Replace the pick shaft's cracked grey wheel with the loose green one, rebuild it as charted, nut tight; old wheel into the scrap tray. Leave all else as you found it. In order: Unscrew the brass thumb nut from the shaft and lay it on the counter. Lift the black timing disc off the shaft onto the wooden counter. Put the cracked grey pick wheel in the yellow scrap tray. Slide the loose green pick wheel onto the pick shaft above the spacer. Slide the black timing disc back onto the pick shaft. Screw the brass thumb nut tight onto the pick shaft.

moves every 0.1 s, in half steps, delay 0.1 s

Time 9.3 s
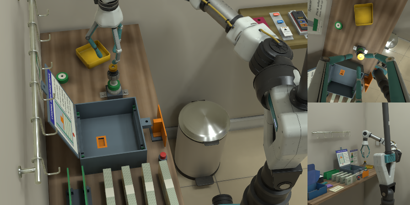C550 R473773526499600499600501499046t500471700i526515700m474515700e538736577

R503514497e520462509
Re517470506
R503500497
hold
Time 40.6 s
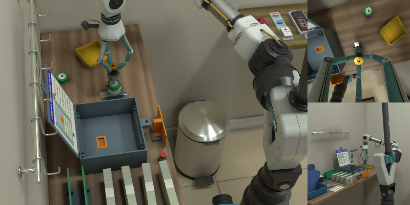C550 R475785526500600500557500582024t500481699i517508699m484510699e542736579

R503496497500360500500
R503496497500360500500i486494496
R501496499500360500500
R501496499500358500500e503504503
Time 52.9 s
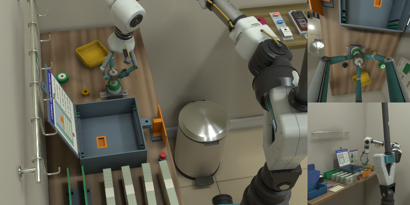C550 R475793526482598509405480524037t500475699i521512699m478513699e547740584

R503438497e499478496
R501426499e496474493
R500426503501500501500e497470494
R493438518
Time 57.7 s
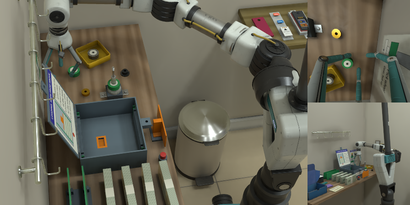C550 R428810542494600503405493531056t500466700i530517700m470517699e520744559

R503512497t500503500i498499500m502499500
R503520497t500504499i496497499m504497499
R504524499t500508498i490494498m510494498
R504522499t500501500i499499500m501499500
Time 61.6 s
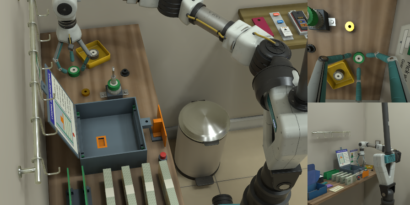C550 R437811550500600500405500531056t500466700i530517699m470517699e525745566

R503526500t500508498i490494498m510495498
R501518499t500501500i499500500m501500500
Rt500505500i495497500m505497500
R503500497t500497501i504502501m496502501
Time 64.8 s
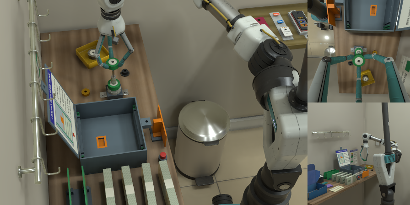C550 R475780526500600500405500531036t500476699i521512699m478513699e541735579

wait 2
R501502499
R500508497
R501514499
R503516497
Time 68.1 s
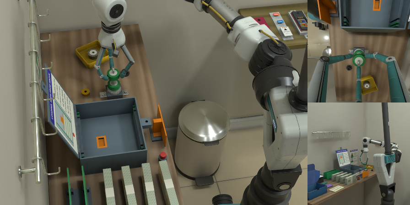C550 R475793526500600500405500531046t500470699i526515699m475515699e542741581

R503432500
R510434516500500500500
R518450538t500502500i498499500m502499500
R527476569t500504500i496498500m504498500e549500533
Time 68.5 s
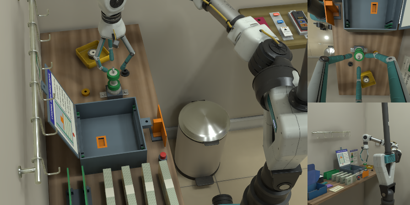C550 R476783527500600500405500532048t500469699i526515699m474515699e542737580

R537500591t500504500i496498500m504498500e565512543
R538532595t500504500i496498500m504498500e575526547
R534562588t500501500i499499500m501499500e575534544
R525588568t500505499i493496498m506496498
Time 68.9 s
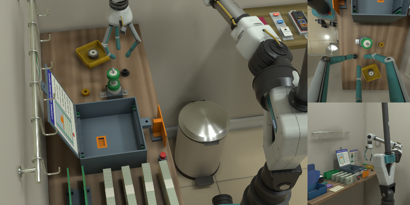C550 R480783540500600500405500532038t500474699i522513699m478513699e551739586

R520602548t500501500i499499500m501499500
R516606527t500502500i497498500m503498500
R508602514t500507499i492495498m509495498
R504578504t500501500i498499500m502499500
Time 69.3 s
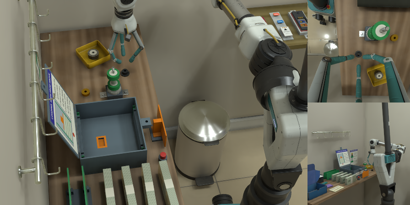C550 R484802551500600500405500532030t500477699i518510699m482510699e561745591

R503554500t500497501i504503501m496503501
R503526497i507504502m493504502
hold
R503500497
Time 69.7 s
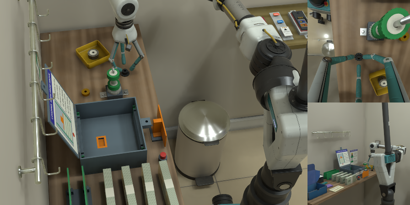C550 R484811551500600500405500532033t500477699i519511699m481512699e563748592

hold
hold
R501506499
R501516499t500503500i498499500m502499500
R501524499t500503499i496498499m504498499
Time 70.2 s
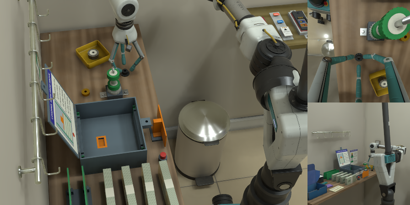C550 R484812551500600500405500532034t500477699i520511699m480512699e563748592

R501524496t500507498i491495497m509495497
R503516497t500501500i499500500m501499500
Rt500503499i496498499m503498499
R501500499t500498501i503502502m497502502
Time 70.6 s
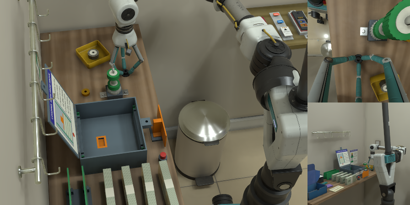C550 R484816551500600500405500532021t500482698i514508698m486508698e563749592

Rt500500501i500500501m500500501
Rt500502501i498499501m502499501
Rt500504500
Rt500504500i497498500m503498500
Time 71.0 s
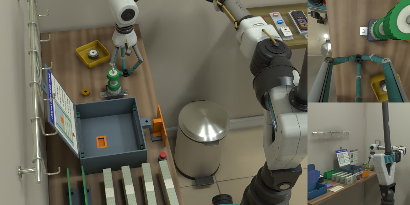C550 R484816551500600500405500532020t500483699i514508699m486508699e563749592

Rt500502499i497498499m503498499
Rt500505498i492495497m508495497
Rt500509497i487492495m513492495
Rt500510497
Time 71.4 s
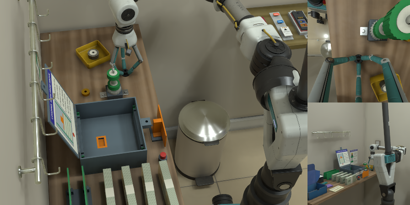C550 R484816551500600500405500532017t500484699i512507699m487507699e563749592

Ri488493495
hold
hold
R503484497m513493495
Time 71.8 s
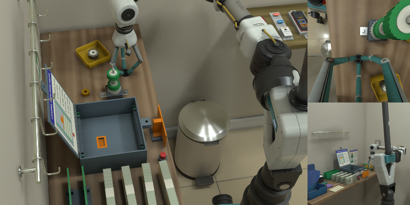C550 R484816551500600500405500532016t500485699i512507699m487507699e563749592

R503466497
R501432496
R500404494
R497380486e479466490
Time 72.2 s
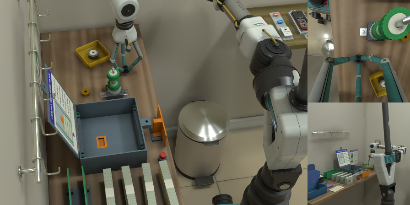C550 R484812551500600500405500532016t500485699i512507699m488507699e563748592

R494372475
R489374458
R482384436
R473412414
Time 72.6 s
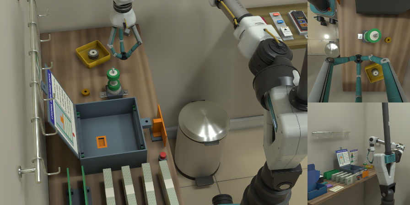C550 R482789547500600500405500532016t500485699i512507699m488507699e558742590

R468438400
R470470405
R475490424
R486504449
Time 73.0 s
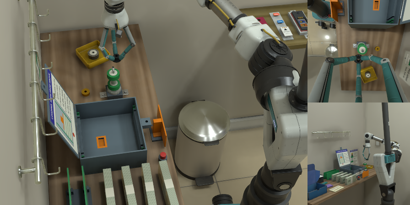C550 R478779533500600500405500532016t500485699i512507699m488507699e545737582

R493512470
R497510486
hold
R501500496
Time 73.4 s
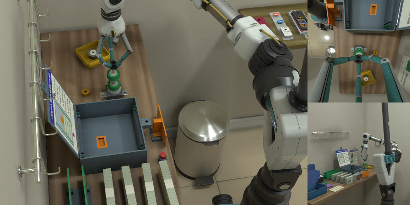C550 R475781526500600500405500532016t500485699i512507699m488507699e541736579

hold
hold
R501502499
R501506499e507498504
R501512499
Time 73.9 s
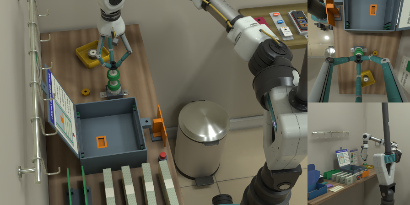C550 R475781526500600500405500532016t500485699i512507699m488507699e541737579

R503514497
R503516497
R501518499
R501516499
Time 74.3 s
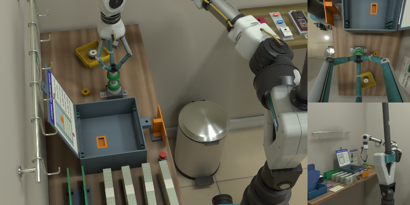C550 R475784526500600500405500532016t500485699i512507699m488507699e541737579

R504514499
hold
R501502499
hold
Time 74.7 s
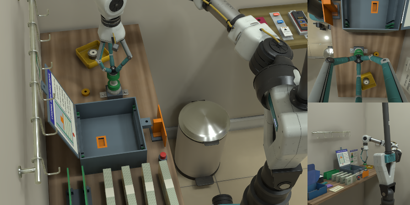C550 R475787526500600500405500532016t500485699i512507699m488507699e542738580

hold
R503504497
R503510497t500507498i492494497m510495496
R503512497t500502499i497498499m503498499
Rt500499500i500501500m499500500
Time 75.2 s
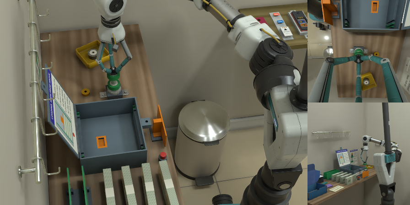C550 R475788526500600500405500532016t500485699i512507699m488507699e542738580

Rt500499500i501501500m499501500
Rt500499500m499501500
hold
hold
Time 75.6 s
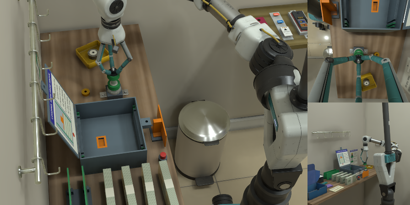C550 R475789526500600500405500532019t500483699i513508699m486508699e542739580

hold
hold
R501486499t500498500i501501500m499501500
R501472499500498500500
R492454497t500499500i502501500m498501500
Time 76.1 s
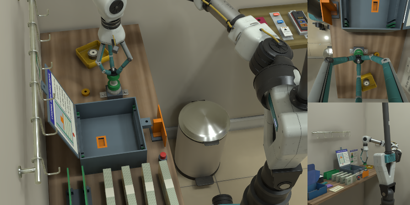C550 R475789526500600500405500532021t500482699i514508699m485509699e542739580

R477448497t500498500i504502500m497502500
R448460496t500492500i509505500m492504500
R418484494
R402522493m495503500
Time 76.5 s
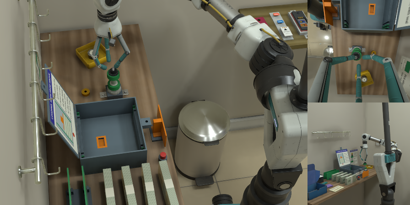C550 R473782526500600500405500531028t500479699i517510699m483510699e539736577

R402556493i502501500
R424586494
R446604497
R469612497e487542496
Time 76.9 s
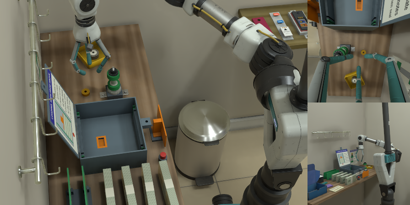C550 R456787525501600500405501531042t500473699i524514699m476514699e529737569

R484606499500498503500e494540503
R493582499e500532506
R499556499
R503528497
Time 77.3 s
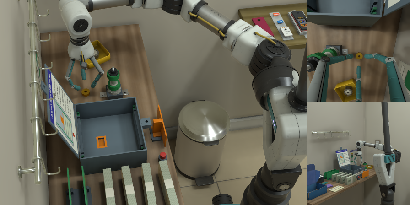C550 R450808525501600500405501530042t500473699i524514699m476514699e528744568

hold
hold
hold
hold
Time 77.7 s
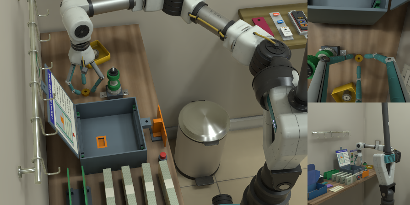C550 R450812525500600500405500530042t500473699i524514699m476514699e528746569

R503506497
R503514497t500501500i498499500m502499500
R503522497t500502500i497498499m503498499
R503522497t500506499i492495498m509495498
R503516497t500499500i501500500m499500500
